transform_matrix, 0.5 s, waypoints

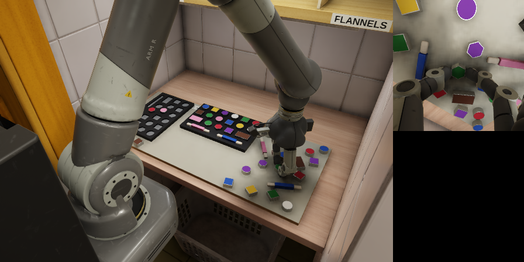R 470 -210 36, 1 1 -100, 78 63 1, 22, tips 0 -24 176, 30 125 157, 0 21 179, -30 125 157. Camera -145 -361 647, 64 45 -63, 55 -83 -4
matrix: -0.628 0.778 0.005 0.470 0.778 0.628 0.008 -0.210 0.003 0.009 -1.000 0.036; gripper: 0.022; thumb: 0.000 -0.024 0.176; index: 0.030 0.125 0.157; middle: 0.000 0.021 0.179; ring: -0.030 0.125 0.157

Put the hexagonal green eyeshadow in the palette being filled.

matrix: -0.629 0.777 0.007 0.471 0.777 0.629 0.009 -0.204 0.003 0.011 -1.000 0.056; gripper: 0.006; thumb: 0.000 -0.019 0.175; index: 0.030 0.119 0.162; middle: 0.000 0.015 0.177; ring: -0.030 0.119 0.162
